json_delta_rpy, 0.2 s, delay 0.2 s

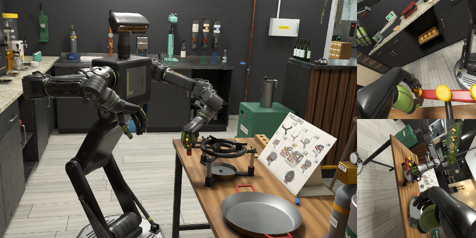R 404 -428 312, 42 2 -91, 15 98 9, 27, tips 15 26 125, 21 68 126, 4 68 125, -13 69 122, -27 70 109. L 456 -81 168, 0 -1 -100, 49 87 -1, 16, tips 15 -30 124, 24 -63 126, 6 -59 126, -9 -40 59, -21 -40 53. Base. Camera 1131 -1420 734, -46 84 -28, 87 49 5

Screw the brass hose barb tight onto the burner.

{"right": {"position": {"x": 0.0, "y": 0.6, "z": 0.2}}, "left": {"position": {"x": -0.1, "y": 0.6, "z": 0.1}, "grip": 0.35, "thumb": {"thumb_x": -0.6, "thumb_y": 4.5, "thumb_z": 0.2}, "index": {"index_x": 0.0, "index_y": -4.1, "index_z": -1.0}, "middle": {"middle_x": -0.3, "middle_y": -9.8, "middle_z": -0.9}, "ring": {"ring_x": 0.0, "ring_y": 0.1, "ring_z": 2.9}, "little": {"little_x": -0.7, "little_y": 1.0, "little_z": 2.6}}}
